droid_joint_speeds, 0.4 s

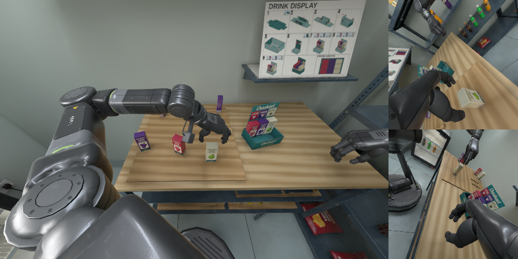R joints 85 24 -62 30 102 -103 -96, 586 -248 134, 0 -1 -100, -26 97 -1, 31, tips 15 24 124, 24 70 126, 7 70 126, -10 40 66, -22 39 60. L joints 86 68 -79 133 74 -61 10, 390 184 152, 17 12 -98, -57 82 0, 69, tips 15 -5 125, 24 -89 126, 7 -89 126, -10 -40 66, -21 -39 59. Torso joints 308. Base. Head 35 43. Camera 75 48 542, 58 41 -70, 57 -82 -2

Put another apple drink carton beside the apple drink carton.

[0.00, 0.00, 0.00, 0.00, 0.00, 0.00, 0.00, 0.68, 0.000, 0.000, 0.000, 0.000, 0.000, 0.000, 0.000, 0.000, 0.000, 0.000, 0.000, 0.000, 0.000, 0.000, 0.000, -0.07, 0.00, -0.03, 0.01, -0.10, 0.05, 0.02, 0.32, 0.000, -0.007, 0.000, 0.000, 0.008, 0.000, 0.000, 0.013, 0.000, 0.000, 0.000, 0.000, 0.000, 0.000, 0.000, 0.000, 0.000, 0.000, 0.000, 0.00, 0.00]
